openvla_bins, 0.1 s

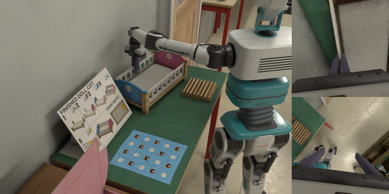R 768 -366 1786, 0 81 58, 98 -11 15, 128. L -65 -164 1971, 0 81 58, 81 34 -47, 8. Base. Camera 1103, 0 -82 -58

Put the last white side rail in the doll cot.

128 128 128 128 128 128 255 128 127 127 128 128 128 0 128 128 128
